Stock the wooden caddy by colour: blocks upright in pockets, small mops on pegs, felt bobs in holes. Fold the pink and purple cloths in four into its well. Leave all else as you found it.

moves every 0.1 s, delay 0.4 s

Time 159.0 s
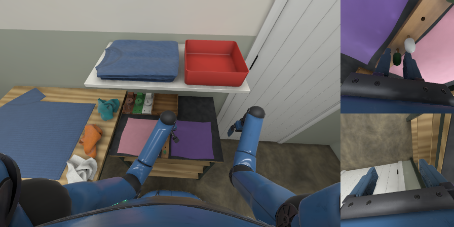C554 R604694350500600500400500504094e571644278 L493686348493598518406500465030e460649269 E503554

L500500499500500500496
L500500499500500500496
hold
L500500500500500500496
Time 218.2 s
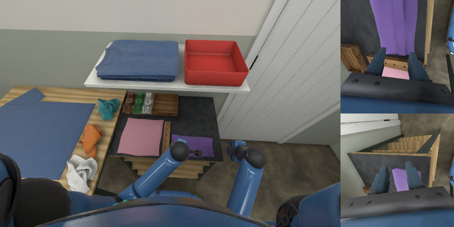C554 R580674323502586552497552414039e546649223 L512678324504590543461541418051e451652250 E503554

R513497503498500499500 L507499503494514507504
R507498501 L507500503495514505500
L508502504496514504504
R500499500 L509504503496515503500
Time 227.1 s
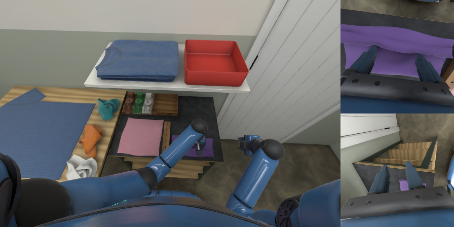C554 R594672327502588548497548412039e552652238 L533693329500600500401500512089e475643274 E503554

L500499496
L499500494
L499501492
L499501492
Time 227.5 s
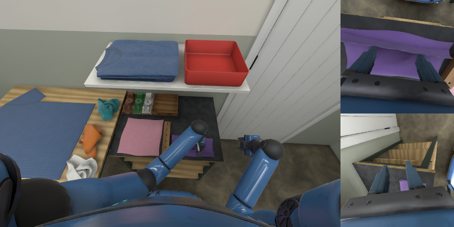C554 R594672327502588548497548412039e552652238 L532692328500600500401500511089e475644273 E503554

L499501493
L499501493
L499501493
L499500495
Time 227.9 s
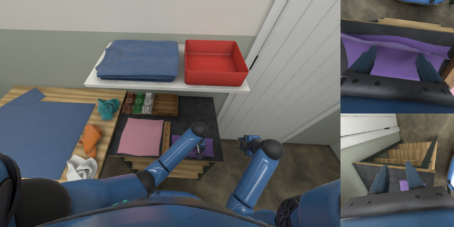C554 R594672327502588548497548412039e552652238 L532692325500600500401500512089e474645272 E503554

hold
hold
hold
L500498503500500500494
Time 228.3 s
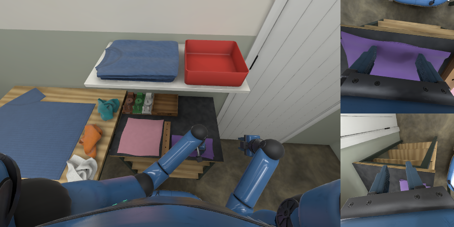C554 R594672327502588548497548412039e552652238 L532693322500600500401500511089e472646269 E503554

L501496506500499500500
L501495508500498500492
L501495509500498500500
L501497510
L501498511500499500492
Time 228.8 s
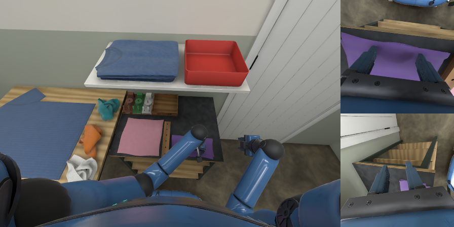C554 R594672327502588548497548412039e552652238 L532692322500600500401500512089e472646270 E503554

L501500511
L501501511500500500492
L501501511
L500502511501500500492
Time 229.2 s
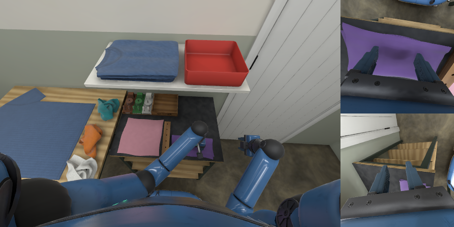C554 R594672327502588548497548412039e552652238 L532690326500600500400500509081e474644272 E503554

L500505508
L501507505500500500492
L501508503
L500507501
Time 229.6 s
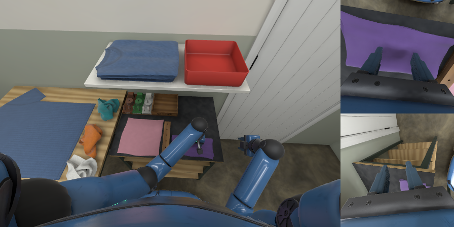C554 R594672327502588548497548412039e552652238 L533691331500600500400500509065e476643276 E503554

L499506500
L500504500
L500503500
L500502499500500500497
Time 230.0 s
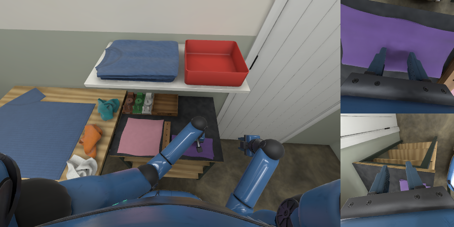C554 R594672327502588548497548412039e552652238 L533694334500600500400500509049e477642277 E503554

L500502499
hold
hold
hold
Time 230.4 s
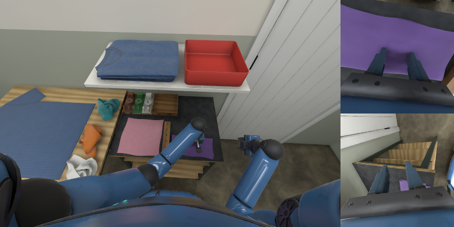C554 R594672327502588548497548412039e552652238 L533696334500600500400500509049e477642277 E503554

hold
hold
L500500500500500500492
hold
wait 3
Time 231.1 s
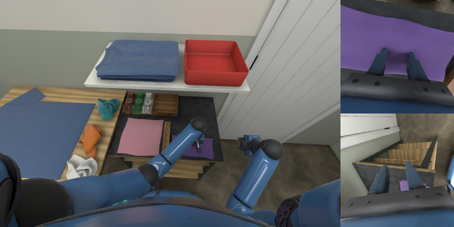C554 R594672327502588548497548412039e552652238 L533696334500600500400500509046e477642277 E503554

hold
L500500500500500500492
hold
hold
hold
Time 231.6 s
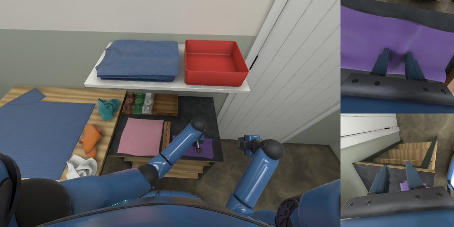C554 R594672327502588548497548412039e552652238 L533696334500600500400500509038e477642277 E503554

L500500500500500500492
hold
hold
hold
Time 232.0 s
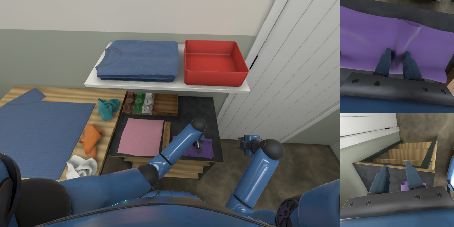C554 R594672327502588548497548412039e552652238 L533696334500600500400500509030e477642277 E503554

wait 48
L500500500500500500526
hold
hold
hold
hold
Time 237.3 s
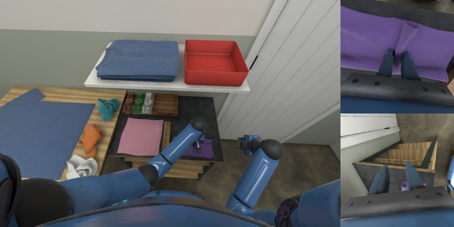C554 R594672327502588548497548412039e552652238 L533696334500600500400500509022e477642277 E503554

hold
hold
hold
hold
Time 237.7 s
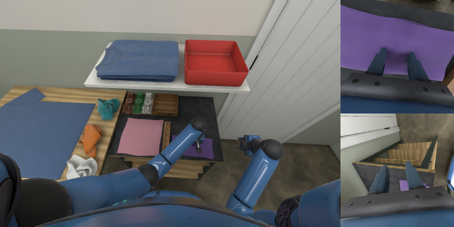C554 R594672327502588548497548412039e552652238 L533696334500600500400500509048e477642277 E503554

hold
L499501500
L499502500
L500503500
L500504500
hold
hold
L499504500500500500492
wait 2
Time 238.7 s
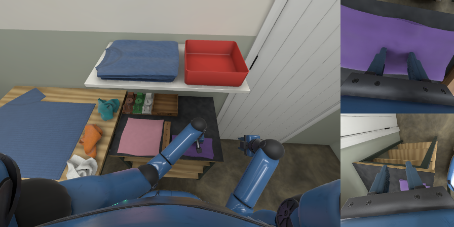C554 R594671326503588548495548412039e550652238 L533696334500600500401500510048e476642278 E503554

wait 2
L500504499500500500492
hold
L500504499500500500497
hold
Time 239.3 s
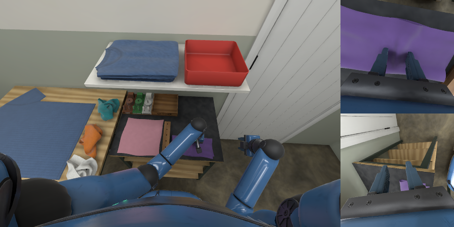C554 R595671326503588548495548412039e550652238 L533696334500600500401500510041e476642278 E503554

hold
hold
hold
L499504500499500500516
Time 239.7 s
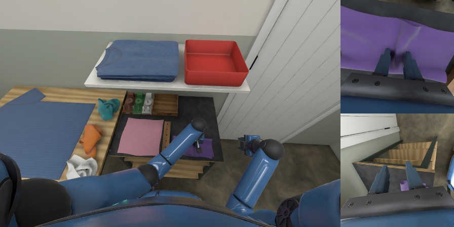C554 R595671326503588548495548412039e550652238 L533696334500600501401500510032e476642278 E503554

hold
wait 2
L499504499
hold
hold
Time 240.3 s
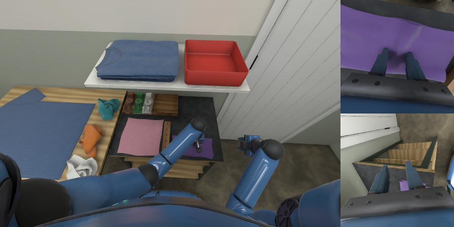C554 R595671326503588548495548412039e550652238 L533696334500600500401500510046e476642278 E503554

hold
R506500501 L499500499
R512500502 L499496499
R519500503 L500489500
R525500504 L501484500
R530500504 L506484499500500501500
R532500504 L511487498500500501495
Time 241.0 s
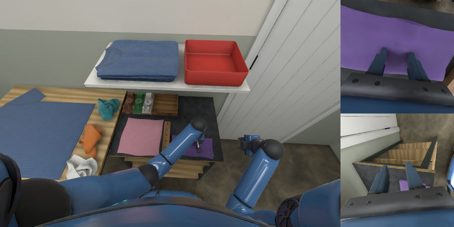C554 R596671326503588548495548412039e551652240 L533695334500600500401500510048e476642278 E503554

R531500504 L516492497500500502500
R527500504 L520497497500500502492
R521500503 L521499497501500502500
R515499502 L521499497501500501496
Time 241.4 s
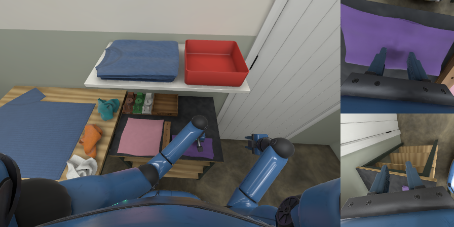C554 R607672329502588548497548412039e559652247 L534690333500600500400500509048e479641278 E503554

R508499501 L521499496500500501500
L520499496500500502496
L521499496
L521499496500499501497
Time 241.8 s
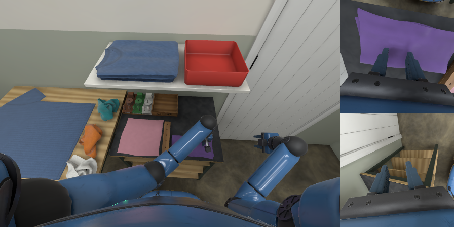C554 R617672330502588548497548412039e563651251 L542689332497600500400497509040e484638279 E503554

L521499496500499502500
L520500497
L515505498500500501500
L510509498
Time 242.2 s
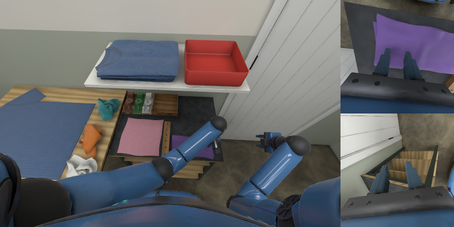C554 R620672331502588548497548412039e565651252 L551688331495600501401495509032e491633281 E503554

L505509499
L502508500
hold
L500501500
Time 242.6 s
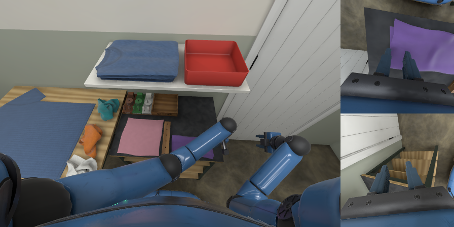C554 R619672331502588548497548412039e565651252 L559689329492600500401492508029e498627283 E503554

hold
hold
L500503500
L500505500500500501500
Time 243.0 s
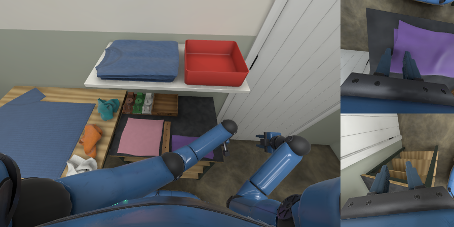C554 R619672331502588548497548412039e565651252 L561692329492600500401492508029e500626284 E503554

L500506500
L500506499
L499505499
L499503500
L500503500
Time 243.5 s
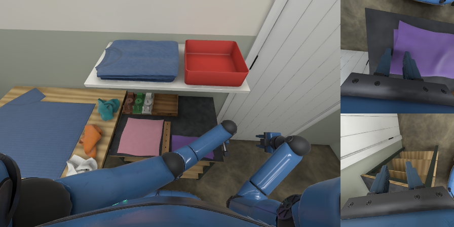C554 R619672331502588548497548412039e565651252 L561694329491600500401491508029e501625284 E503554

L500502500
L500502500
hold
hold
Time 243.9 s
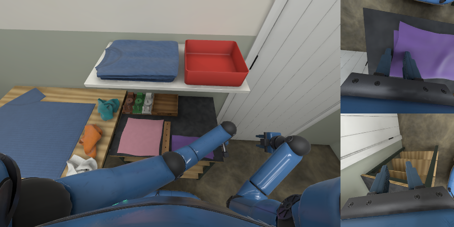C554 R619672331502588548497548412039e565651252 L561696329491600500401491508029e501625284 E503554

L499502500500500500495
hold
L498502500500500501492
L497502500
L496502500
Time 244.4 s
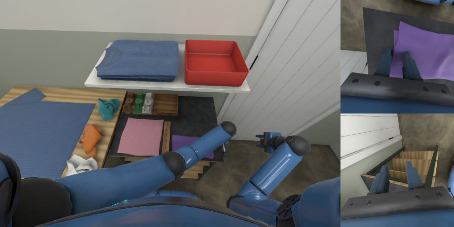C554 R620671329503588548495548412039e564651252 L561696329491600501401491509028e501624285 E503554

L496502500500500500492
L495502500
hold
L497502500
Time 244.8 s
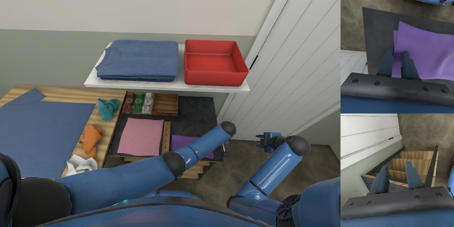C554 R620671329503588548495548412039e564651252 L561696329491600501401491509021e500625285 E503554

hold
L498502500500500501496
L498502500500500501509
hold
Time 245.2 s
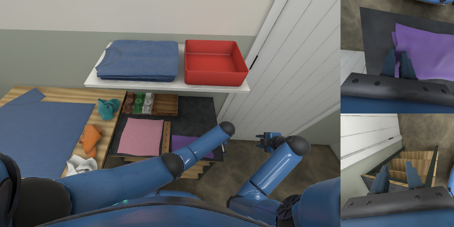C554 R619672331502588548497548412039e565651252 L559696329492600501401492508015e499626284 E503554

hold
hold
L500500500500500500500
hold
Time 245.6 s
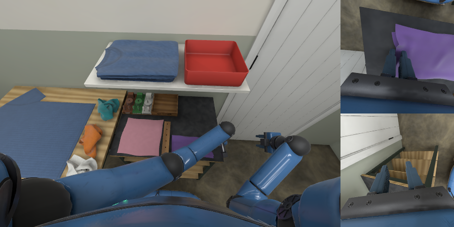C554 R620671329503588548495548412039e563651252 L560696329491600501401491509013e499626285 E503554

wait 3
L498500500
L497501500500500500495
L497501501
L496501500
L497501500
L498501500500500500497
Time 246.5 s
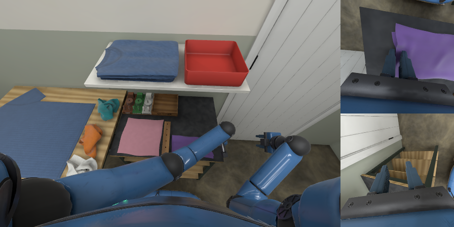C554 R619672331502588548497548412039e565651252 L559696329491600501401491508014e499627284 E503554

hold
hold
hold
L499501500500500501497
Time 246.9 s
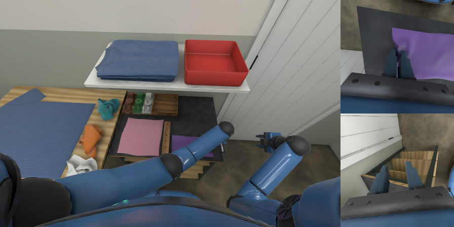C554 R619672331502588548497548412039e565651252 L558696330492600501401492508010e498627283 E503554

L499501500500500501504
L498503499500500500504
L498503499
hold
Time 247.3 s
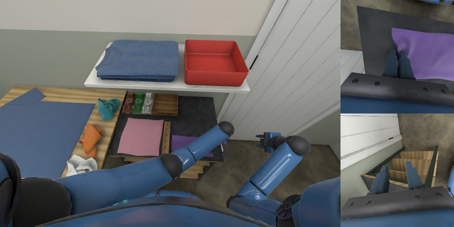C554 R619672331502588548497548412039e565651252 L559696330492600501401492508006e499627284 E503554

L498503499499500501500
hold
hold
L498503499500500501504
